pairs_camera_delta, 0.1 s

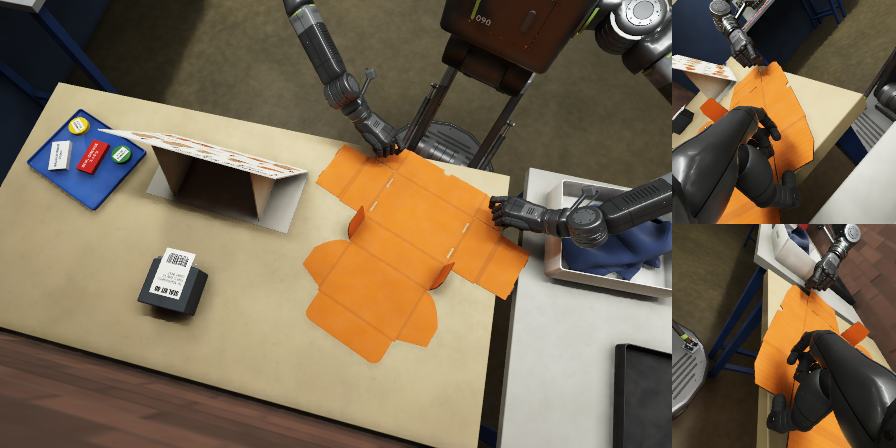R 137 -212 1122, 15 40 90, 81 47 -34, 27, tips 16 18 107, 17 76 107, 6 44 74, -10 40 66, -21 39 59. L 441 -19 1051, -12 23 96, 82 57 -4, 27, tips 16 -17 107, 16 -76 108, 6 -44 74, -10 -41 66, -22 -39 60. Base. Camera 1818, -2 -32 -95

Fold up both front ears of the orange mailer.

R: position x=+0 y=+1 z=+1 rotation rx=-0.1 ry=-0.1 rz=+0.0 grip=+1 thumb thumb_x=+0 thumb_y=+0 thumb_z=+0 index index_x=+0 index_y=+0 index_z=+0 middle middle_x=+0 middle_y=+0 middle_z=+0 ring ring_x=+0 ring_y=+0 ring_z=+0 little little_x=+1 little_y=+0 little_z=-1 | L: position x=-1 y=+2 z=+1 rotation rx=-0.2 ry=+0.0 rz=+0.1 grip=-1 thumb thumb_x=+0 thumb_y=+0 thumb_z=+0 index index_x=+0 index_y=+0 index_z=+0 middle middle_x=+0 middle_y=+0 middle_z=+0 ring ring_x=+0 ring_y=+0 ring_z=+0 little little_x=+0 little_y=+0 little_z=+0 | base forward=+0 left=+0 turn_left=+0.0
